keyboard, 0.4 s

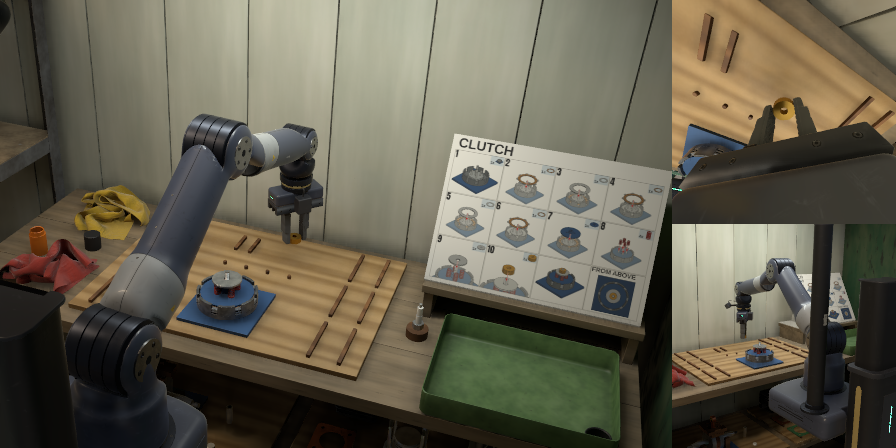R -36 861 1477, 1 100 1, 87 -2 49, 29. Base. Camera 938, 3 49 87, 100 -6 0

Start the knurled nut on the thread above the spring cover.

> a41 r27 s66 q14 x6
